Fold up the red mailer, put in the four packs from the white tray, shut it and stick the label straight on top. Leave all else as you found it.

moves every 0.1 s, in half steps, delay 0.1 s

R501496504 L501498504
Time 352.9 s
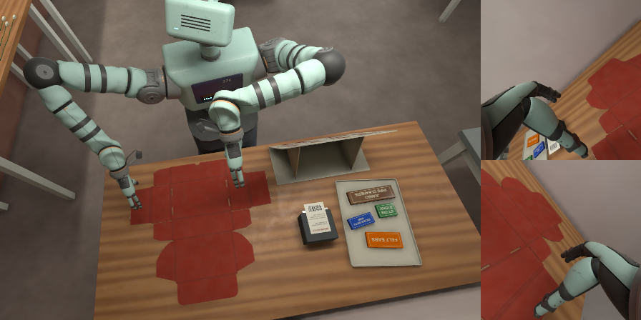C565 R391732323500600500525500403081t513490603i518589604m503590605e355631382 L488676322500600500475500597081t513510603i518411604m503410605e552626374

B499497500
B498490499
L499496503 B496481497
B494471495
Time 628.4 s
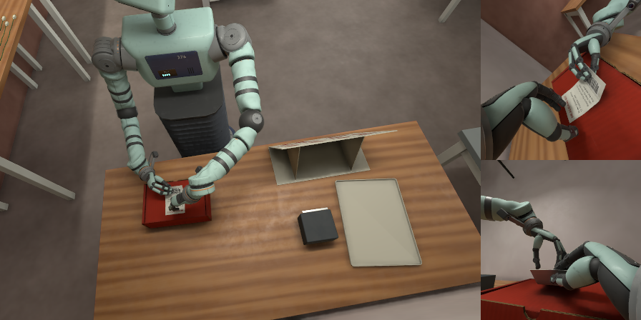C565 R421737329589531466495433426000t513534604i517543605m504545605e358740428 L435734312499600500596501528039t513487605i517435606m503435605e502691376

L453526498
L477530499
L492524501
Rt501504498i500496498 L501514502
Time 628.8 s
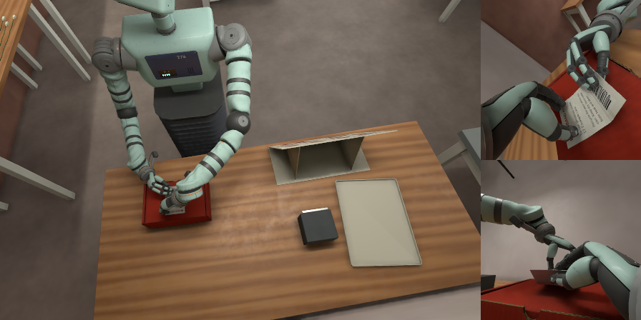C565 R421737329589531466495433426000t513534604i517543605m504545605e358740428 L426740311499600500596501528039t513487605i517435606m503435605e491692375

Rt500501500i500499500m500499500 L501506504
Rt500499500i500501500m500501500
Rt500499500i500502500m500501500 L503506501
Rt500498500i500502500m500502500 Li501499499
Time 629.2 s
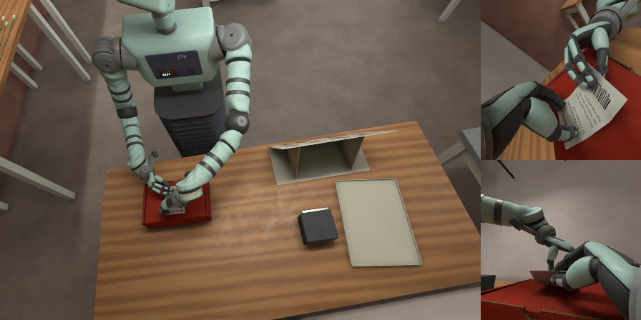C565 R421736329589531466495433426000t513533605i518544605m504546605e358740428 L426741311499600499596501528040t512487605i517435606m503435605e490692376

Rt500497500i500503500m500503500
Rt500494500i500507500m500506500
Rt500487500i500512500m500511500
Rt501480499i500516500m500515500
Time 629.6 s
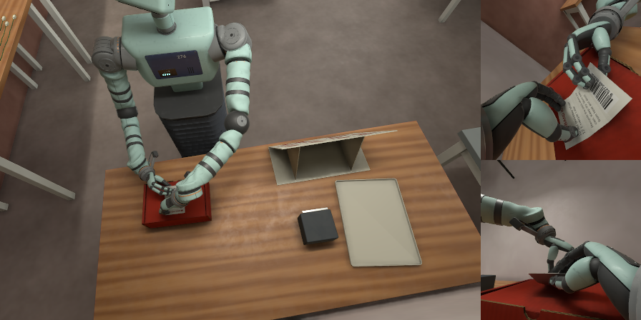C565 R421736329589531466495433426008t512529604i518549605m504551605e358740428 L426741311499600499596501528040t512487605i518434605m503435605e489692376

Rt501480498i500513500 Lt501499500
Rt503483498
Rt505487499 Li499500501m500499501
Rt506490500 Lt499499500
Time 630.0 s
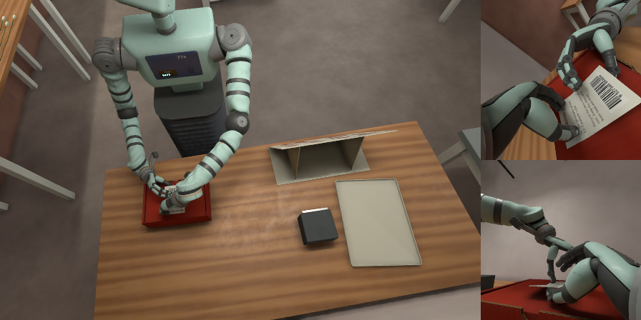C565 R421737328589531466495433426038t509513603i518563605m504564605e358740428 L426741311499600499596501528040t514487604i518434605m504435605e489692375

R499494503 Lt498499500
R499492498t507495501
R499490496t506497501 Lt498499500
R499488492502500499500t501504501 Lt497499500m500498501
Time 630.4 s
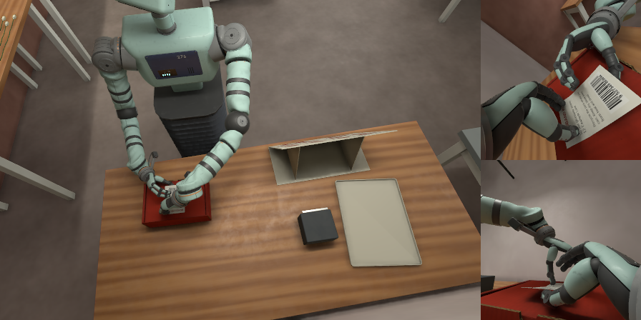C565 R421736328589531466495433426045t515506603i518564605m504564605e358740427 L426741311499600499596501528040t514487604i517434606m503435605e490692376

R499488490t498507501 Li501501499
R500490494t497507501
R499494504t498505500
R497500518 Lt497498500m500498500
